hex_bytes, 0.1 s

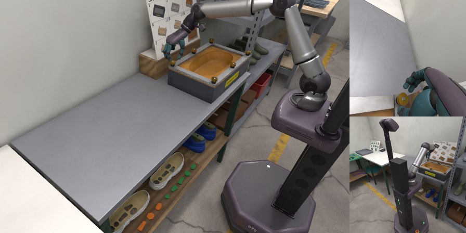R 34 531 1090, 0 100 0, -92 0 -38, 38, tips 15 20 125, 24 73 125, 6 73 125, -10 40 66, -21 39 59. Base. Camera 1509, 4 64 77, 100 -7 0

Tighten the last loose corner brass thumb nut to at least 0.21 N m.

7F480E80480D7F77D59C4800800800800800800800800800800800800800800800800800800
